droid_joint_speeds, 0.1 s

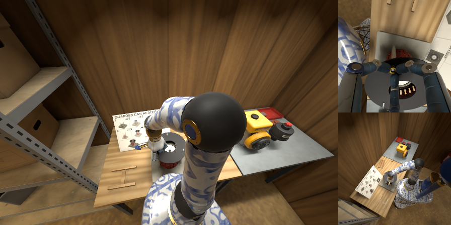R joints -75 -3 -72 140 -4 41 43, 333 10 237, 0 0 -100, 80 -59 0, 14, tips 0 -17 133, 11 5 132, -14 8 134. Torso joints 590. Base. Camera 14 111 842, 65 -36 -67, -49 -87 0

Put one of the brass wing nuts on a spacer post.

[0.15, -0.43, 0.36, -0.13, -0.49, 0.38, 0.53, 0.83, 0.000, -0.033, -0.001, 0.052, 0.023, -0.002, -0.037, 0.027, 0.000, 0.000, 0.000, 0.000, 0.00]
